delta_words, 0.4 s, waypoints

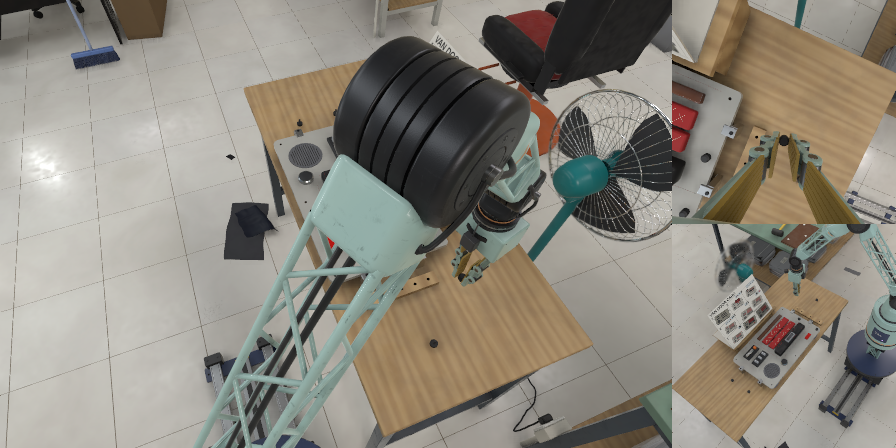R 317 913 484, 0 100 -2, 59 -1 -81, 18. Base. Camera 1036, 0 82 57, 100 0 0

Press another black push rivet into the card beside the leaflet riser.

R left 22 down 3 away 116 tipaway 1 close 10 B500500500
